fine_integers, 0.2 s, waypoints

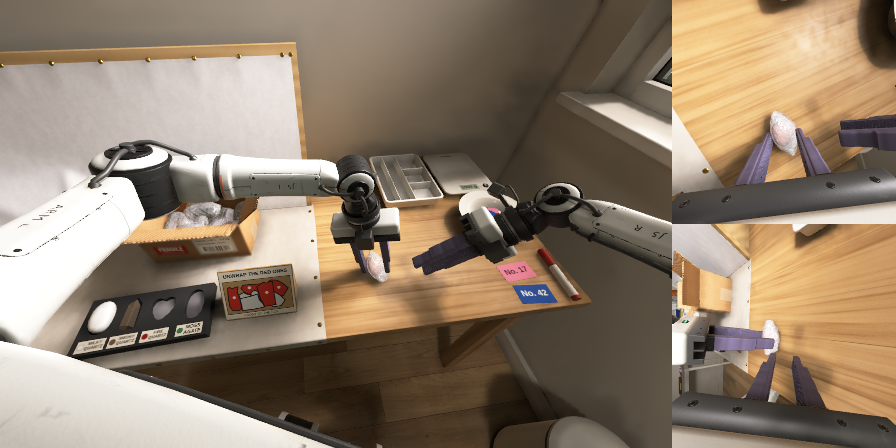R 490 -90 56, -19 68 -71, 18 -68 -71, 30. L 479 15 26, 3 -25 -97, 12 -96 25, 43. Base. Head 15 48. Camera 146 20 530, 65 17 -74, 26 -97 0
49045,-8968,5644,-23378,-3055,1319,2969,47917,1486,2648,28863,1840,249,4307,0,0,0,2611,8366

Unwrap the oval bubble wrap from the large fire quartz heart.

48330,-8549,5528,-23284,-2054,816,2969,47917,1487,2948,28858,1839,250,5607,0,-4,-2,2609,8367
